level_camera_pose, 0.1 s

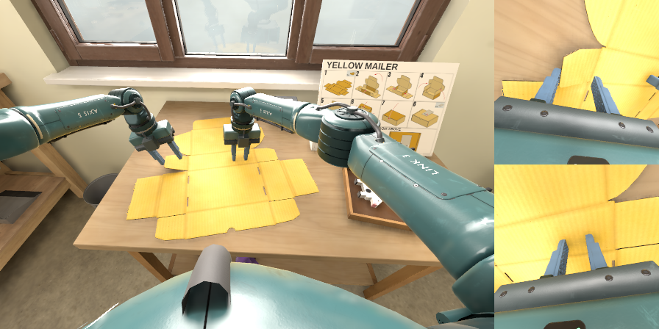R -25 481 503, -8 100 -2, 98 8 17, 30. L -247 451 466, 25 97 5, 95 -25 16, 51. Base. Head -8 46. Camera 1257, 0 72 70, 100 0 0
R494620376492600498598508517030 L438613367525597505595475516051 B500500500 E500500

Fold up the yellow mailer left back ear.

R494623376491600498598510517030 L442607367541591507590458515048
